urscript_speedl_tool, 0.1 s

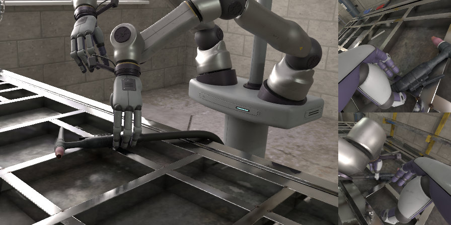R -184 232 1146, 38 91 -18, -23 -10 -97, 70, tips 16 8 137, 26 94 138, 6 95 138, -16 95 134. L -107 370 940, -8 100 0, -23 -1 97, 48, tips 16 -19 136, 25 -83 138, 5 -83 138, -15 -84 133. Camera 437, 1 30 95, 100 -5 0

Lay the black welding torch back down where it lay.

speedl(in_tool([0.000, 0.000, 0.000, 0.00, 0.00, 0.00]), a=5) # right
rq_move(86) # right
set_thumb([0.000, 0.000, 0.000]) # right
set_index([0.000, 0.000, 0.000]) # right
set_middle([0.000, 0.000, 0.000]) # right
set_ring([0.000, 0.000, 0.000]) # right
speedl(in_tool([0.004, 0.010, -0.089, 0.00, 0.00, 0.00]), a=5) # left
rq_move(88) # left
set_thumb([0.000, 0.000, 0.000]) # left
set_index([0.000, 0.000, 0.000]) # left
set_middle([0.000, -0.021, 0.001]) # left
set_ring([0.000, 0.000, 0.000]) # left
